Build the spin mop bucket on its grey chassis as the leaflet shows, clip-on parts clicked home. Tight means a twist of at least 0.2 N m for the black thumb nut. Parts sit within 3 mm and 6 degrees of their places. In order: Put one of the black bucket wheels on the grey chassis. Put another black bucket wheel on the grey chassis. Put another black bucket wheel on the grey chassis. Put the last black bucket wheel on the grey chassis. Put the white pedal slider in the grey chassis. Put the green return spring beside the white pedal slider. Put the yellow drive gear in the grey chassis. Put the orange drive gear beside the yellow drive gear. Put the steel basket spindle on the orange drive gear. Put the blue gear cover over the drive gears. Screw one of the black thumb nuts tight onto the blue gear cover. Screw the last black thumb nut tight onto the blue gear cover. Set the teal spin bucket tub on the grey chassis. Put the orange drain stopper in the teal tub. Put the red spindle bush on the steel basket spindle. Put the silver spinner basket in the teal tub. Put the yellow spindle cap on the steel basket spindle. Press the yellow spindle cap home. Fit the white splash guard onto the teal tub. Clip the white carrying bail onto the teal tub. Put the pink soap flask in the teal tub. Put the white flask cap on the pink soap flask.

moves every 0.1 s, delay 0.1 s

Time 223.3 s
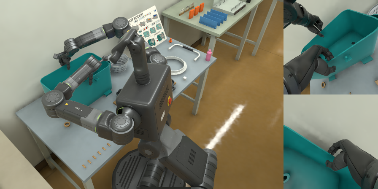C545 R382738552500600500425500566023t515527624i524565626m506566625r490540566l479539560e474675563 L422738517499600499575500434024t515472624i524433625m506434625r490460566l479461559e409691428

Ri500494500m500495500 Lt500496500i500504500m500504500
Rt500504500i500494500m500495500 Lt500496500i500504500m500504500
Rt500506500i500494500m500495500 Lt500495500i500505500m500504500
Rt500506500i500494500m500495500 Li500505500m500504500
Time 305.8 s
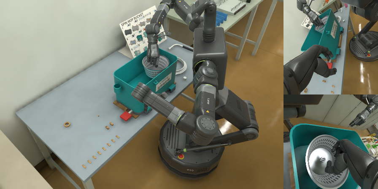C545 R525737557500600499507499400020t517522607i517571608m506544574r490540566l479539559e554669648 L509729461500600500490500400040t515481625i524426625m506426625r490460566l479461559e566693395

Rt501490513i501514515m499504522
Rt502477517i502526516m498526543
Rt498470512i506527509m500552544
Rt498476503i506515502m501555526
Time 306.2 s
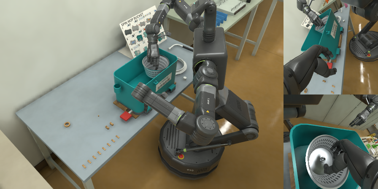C545 R525737557500600499507499400054t518506623i518593625m504556610r490540566l479539559e554669648 L510729461500600500490500400040t515481625i524426625m506426625r490460566l479461559e566693395

Rt497488499i505508499m502535506
Rt499495499i502503499m501517500
hold
hold
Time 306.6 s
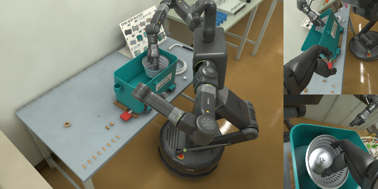C545 R525737557500600499507499400096t515488623i524605624m506605625r490540566l479539559e554669648 L510729461500600500490500400040t515481625i524426625m506426625r490460566l479461559e566693395

hold
R500487501t500505501i500491501m500494499
R500473501t500511501i500485501m500489499
R498460503t500512501i500486501m500489500
R497455506t500513500i500488500m500488500
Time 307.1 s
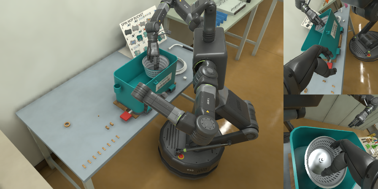C545 R525732557500600499507499400090t515493624i524596625m506600625r490540566l479539559e555667649 L509729461500600500490500400040t515481625i524426625m506426625r490460566l479461559e566693395

R491455513500501500500t499513500i500489500m500487500
R485460521500502500500t499512500i500496500m500488500
R477471531500504499500t500506500i500496500m500495500
R472485539501506499500t501500500i500499500m500500501
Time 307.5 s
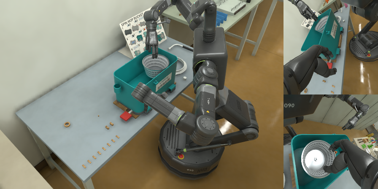C545 R521715561500600499505499400060t515509624i524583626m506585625r490540566l479539559e560663650 L510729461500600500490500400040t515481625i524426625m506426625r490460566l479461559e566693395

R470501542501507500500t501505500i500495500m500498500r500500499
R470511542501508500500t500501500i500499500r500500501
R471520540501508500500t500506500i500497500m500496499r500500499
R473526537501508500500t499499500i500501500m500499500r500500501
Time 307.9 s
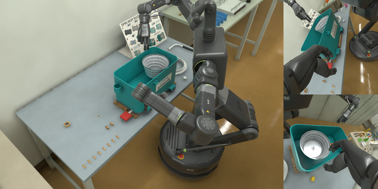C545 R509713577500600499496499400052t516513624i524580626m506582625r490540566l479539559e564667654 L510729461500600500490500400040t515481625i524426625m506426625r490460566l479461559e566693395

R477534533501508500500e502512505
R480539528501507501500
R485544521500506501500t500499500
R490547515500504501500
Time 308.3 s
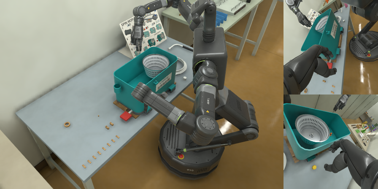C545 R499726591501600500485500401053t515513624i524580626m506581625r490540566l479539559e564673656 L509729461500600500490500400040t515481625i524426625m506426625r490460566l479461559e566693395

R495548510
R497548506
R499548502
R501548501
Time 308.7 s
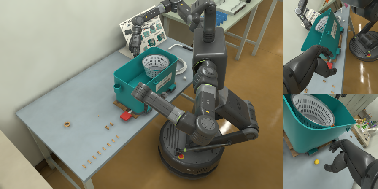C545 R495746595500600500481500402053t515513624i524581626m506581625r490540567l479539559e562681657 L509729461500600500490500400040t515481625i524426625m506426625r490460566l479461559e566693395

R501545500500501500500
R501541500
R501534500
R501526501
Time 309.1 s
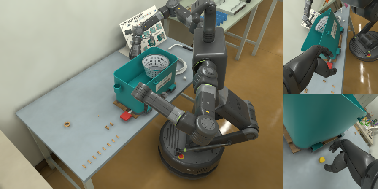C545 R495765595501600500481500402053t515513624i524581626m506581625r490540567l479539559e559689656 L509729461500600500490500400040t515481625i524426625m506426625r490460566l479461559e566693395

R501514500
R501504500
hold
hold
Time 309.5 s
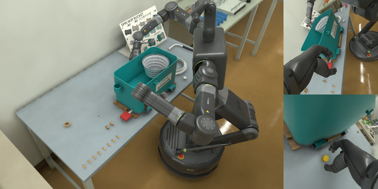C545 R495772596501600500481500402053t515513624i524581626m506581625r490540567l479539559e557692655 L509729461500600500490500400040t515481625i524426625m506426625r490460566l479461559e566693395

hold
R501507500t500503500i500497500m500497500
R500515500t500505500i500495500m500495500
R501519500t500505500i500495500m500495500e495507497
R500516500500500501500t500504500i500494500m500495500e495505497
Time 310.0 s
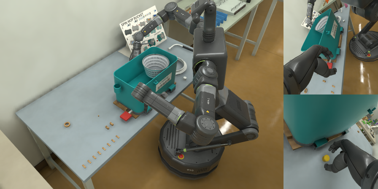C545 R495775595501600500481500402048t515515624i524578626m506578625r490540567l479539559e557694655 L510729461500600500490500400040t515481625i524426625m506426625r490460566l479461559e566693395

R501511500t500504500i500494500m500495500
R501506500t500504500i500494500m500495500
Rt500504500i500494500m500495500
Rt500504500i500494500m500495500
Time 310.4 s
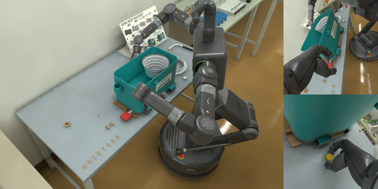C545 R495780595500600500481500402036t515520624i524571626m506572625r490540567l479539559e555696654 L509729461500600500490500400040t515481625i524426625m506426625r490460566l479461559e566693395

Rt500504500i500494500m500495500
Rt500505500i500494500m500495500
Rt500505500i500494500m500495500
Rt499500500i500498500m500495500
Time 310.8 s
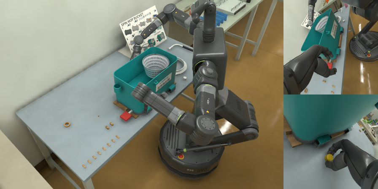C545 R495781595500600500481500402025t515524625i524564626m506566625r490540567l479539559e555696654 L509729461500600500490500400040t515481625i524426625m506426625r490460566l479461559e566693395

Rm500495500
Rt501507499i499495499m500499499r500500499
Rt502516497i499492498m500497498r500500497l500500498
Rt502520495i499491497m500495497
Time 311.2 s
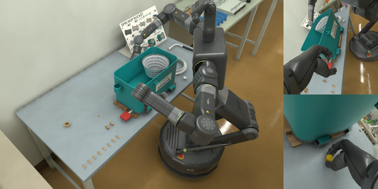C545 R495781595500600500481500402023t515524625i524562626m506562626r490540566l479539559e555696654 L509729461500600500490500400040t515481625i524426625m506426625r490460566l479461559e566693395

Rt502517495r500500497l501500497
R501493501t502518495i498489496m500492497r500500497
R501480501i497488496r500500497l501500498
R500464500500499500500t502518495r500500497l500500498
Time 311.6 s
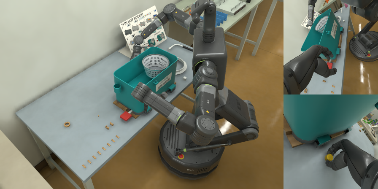C545 R495780595500600500481500402020t515527624i525561626m506563625r490540563l479539556e556695654 L509729461500600500490500400040t515481625i524426625m506426625r490460566l479461559e566693395

R501450500500498500500t502519495r500500497l500500498
R501443500500496500500m499492497l500500498
R501440500500496500500i498488496r500501497l500501498
R501440500500496500500t503522493i498487495m500490496l500501498
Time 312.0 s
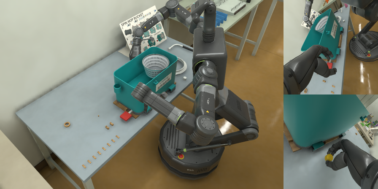C545 R495762595499600500484500401020t514527624i524561626m506562625r490540559l479540554e559687656 L509729461500600500490500400040t515481625i524426625m506426625r490460566l479461559e566693395

R501440500500496500500t503523493i498486495m500490496
R502441498500496499500r500501499l500501499
R505442495500496499500i497487496l500501499e503476496 Le500500499
R510445488500495500500r499501499
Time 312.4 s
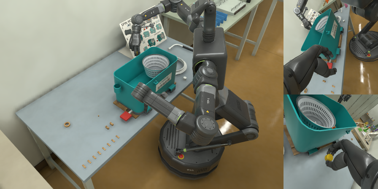C545 R496738595500600500489500401020t514527624i525561626m506562625r490541557l479541552e562679656 L509729461500600500490500400040t515481625i524426625m506426625r490460566l479461559e566693395

R516449480500495500500
R523458471500496500500
R529469463500496500500t504523493r500502499
R533483458500496500500
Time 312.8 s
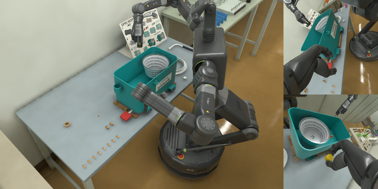C545 R501718588499600500495500400020t514527624i524561626m506562625r490542556l478542551e563670655 L509729461500600500490500400040t515481625i524426625m506426625r490460566l479461559e566693395

R536493455500495500500
R536504455500495500500e494488492
R534513457500496499500e490489490
R530523462499497499500e487493489
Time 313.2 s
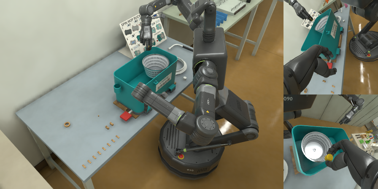C545 R515714570499600501502501400020t515526625i524561626m506562625r490543556l478542551e562665652 L510729461500600500490500400040t515481625i524426625m506426625r490460566l479461559e566693395

R523533472499497500500e485502491
R515536483499497500500
R507533492
R503522498
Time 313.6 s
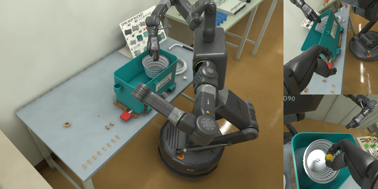C545 R525726557500600501506501400020t515526625i524561626m506562625r490543556l478542551e556664648 L510729461500600500490500400040t515481625i524426625m506426625r490460566l479461559e566693395

R501511500
R501502501
hold
hold
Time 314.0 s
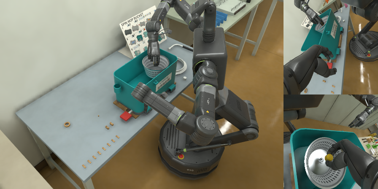C545 R526732557500600501507501400020t515526625i524561626m506562625r490543556l478542551e555666648 L510729461500600500490500400040t515481625i524426625m506426625r490460566l479461559e566693395

hold
hold
R500499502
hold
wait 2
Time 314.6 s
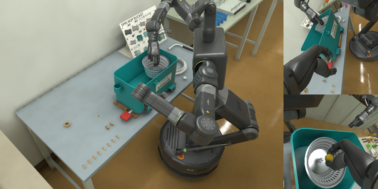C545 R525732557500600501507501400020t515526625i524561626m506562625r490543556l478542551e555666648 L510729461500600500490500400040t515481625i524426625m506426625r490460566l479461559e566693395

R500504501
R501509501
R501515501i497486495m500491497
R501516500501500499500
R500514500
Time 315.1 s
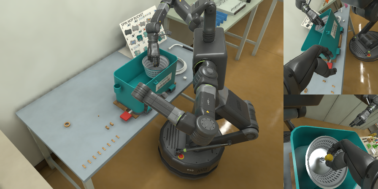C545 R525736557500600501507501400020t515526625i524561626m506562625r490543556l478542551e554668648 L510729461500600500490500400040t515481625i524426625m506426625r490460566l479461559e566693395

R500511501
R501509501
R501508501
R501507501
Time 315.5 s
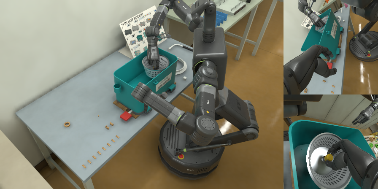C545 R525741557501600502507502400020t515526625i524561626m506562625r490543556l478542551e552669647 L509729461500600500490500400040t515481625i524426625m506426625r490460566l479461559e566693395

R501506501
hold
hold
hold
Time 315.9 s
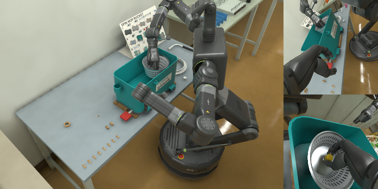C545 R526744557501600502507502400020t515526625i524561626m506562625r490543556l478542551e551670647 L510729461500600500490500400040t515481625i524426625m506426625r490460566l479461559e566693395

R500501501t502518495i498489496m500493497
R500503501t501506499i499496499m500498499
R501503501t500499500i500501500m500501500
R501501501t500499500i500501500m500501500
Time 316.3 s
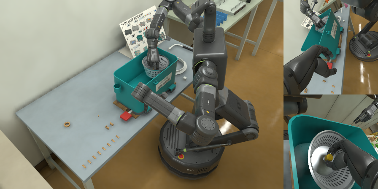C545 R525745557501600502507502400021t515526625i524562626m507563626r490543556l478542551e551671647 L510729461500600500490500400040t515481625i524426625m506426625r490460566l479461559e566693395

Rt500498500i500502500m500502500
R501498501t500498500i500502500m500502500
R501492501t500495500i499507500m500507500r500499501l500499501
R501486501t500494499i499510499m500508499r500499502
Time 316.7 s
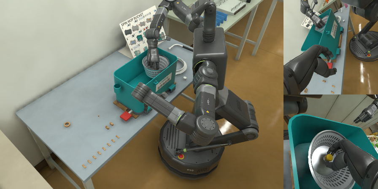C545 R525745557501600502507502400027t515523625i524564626m507565626r490543556l478542551e551671647 L509729461500600500490500400040t515481625i524426625m506426625r490460566l479461559e566693395

R500486501t500498500i500507499m500506500r500498506l501498505
R501489500t500501500m500503500r500499504l501499504
Rr500499506l501498504
Rr500499505l500500504
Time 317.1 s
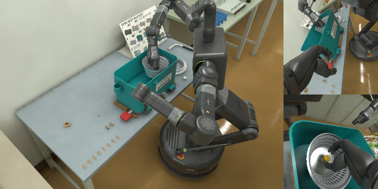C545 R525740557501600502507502400037t515520625i524572625m507572625r490541561l479540555e552669647 L510729461500600500490500400040t515481625i524426625m506426625r490460566l479461559e566693395

Rl500500504
Rl500500502
Rr500500501
R501499500t500506500i500495500m500495500
R501499497
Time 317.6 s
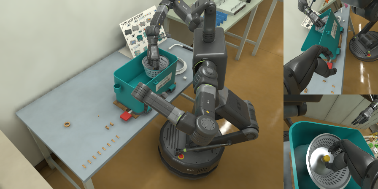C545 R525740557501600502507502400037t515521625i524572625m507573625r490540566l478539559e552669647 L510729461500600500490500400040t515481625i524426625m506426625r490460566l479461559e566693395

R501499494499500501500i500495500m500495500
R501499492t500505499i499498500m500497499
R501499493t500501500i500499500m500499500
R501499494499500500500
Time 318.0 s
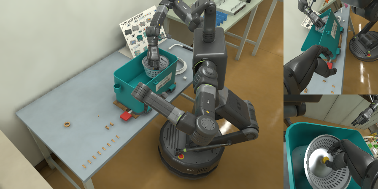C545 R526740555500600501507501400025t515527624i524567625m507567625r490540566l478539559e551668646 L510729461500600500490500400040t515481625i524426625m506426625r490460566l479461559e566693395

R501500496
R501501499
R501503501
R501505501
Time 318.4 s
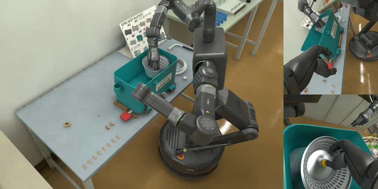C545 R526740552500600500507500400024t515527625i524567625m507567625r490540566l478539559e549668644 L509729461500600500490500400040t515481625i524426625m506426625r490460566l479461559e566693395

R501507501
R501510502
R501512502
R500514502
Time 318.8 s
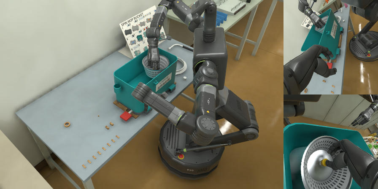C545 R526741552500600501507501400024t516528624i524567625m507567625r490540566l478539559e549668644 L510729461500600500490500400040t515481625i524426625m506426625r490460566l479461559e566693395

R500517502
R501520502t498499501
R501521502t498498501
hold
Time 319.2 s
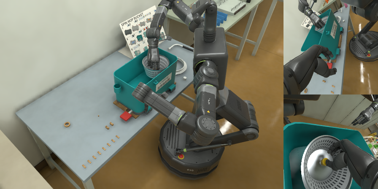C545 R525741552499600501506502400023t516529623i524567625m507567625r490540566l478539559e548668644 L510729461500600500490500400040t515481625i524426625m506426625r490460566l479461559e566693395

Rt498497502
Rt497497502
R501520503
R501517503498499499500t497494503i500502500m500502500
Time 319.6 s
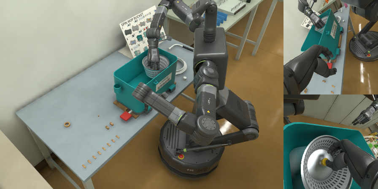C545 R525741552499600502506502400023t516529623i524567625m507567625r490540566l478539559e548667643 L510729461500600500490500400040t515481625i524426625m506426625r490460566l479461559e566693395

R501497502499499499500t497493503
R500475501499500500500t497492503
R500453502
R504442508t501501499
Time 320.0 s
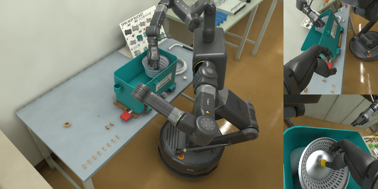C545 R525735552500600503507503400032t513521626i524569625m507569625r490540566l478539559e549666643 L509729461500600500490500400040t515481625i524426625m506426625r490460566l479461559e566693395

R510446519t502504498
R514457531e537494521
R519472542
R521487549
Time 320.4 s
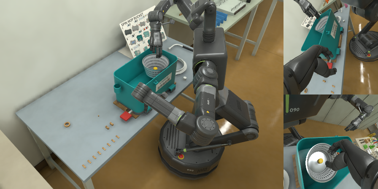C545 R529715561499600502506502400029t515525624i524569625m507569625r490540566l478539559e561661650 L510729461500600500490500400040t515481625i524426625m506426625r490460566l479461559e566693395

R523500553
R523508553
R523514553
R522517552
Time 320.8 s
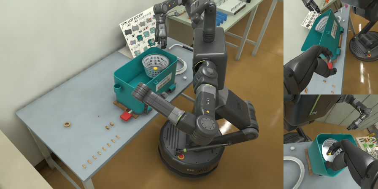C545 R538715582499600501506501400029t515525624i524569625m507569625r490540566l478539559e581671662 L510729461500600500490500400040t515481625i524426625m506426625r490460566l479461559e566693395

R522519552
R522519552500499499500
R521520551
R521522550
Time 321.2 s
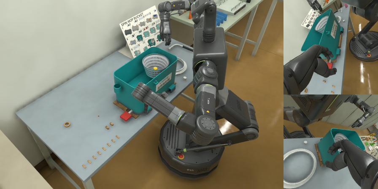C545 R547723603499600500507500400029t515525624i524569625m507569625r490540566l478539559e602688667 L510729461500600500490500400040t515481625i524426625m506426625r490460566l479461559e566693395

R520526548
R519530547e535529490
R517536543501500499500e531525490
R515541538e526522489
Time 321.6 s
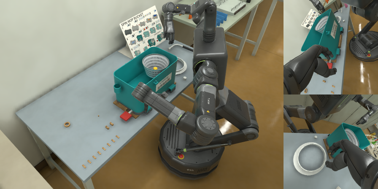C545 R555734622499600500507500400029t515525624i524569625m507569625r490540566l478539559e620700665 L510729461500600500490500400040t515481625i524426625m506426625r490460566l479461559e566693395

R513548531
R509550524
R506551515
R503548509
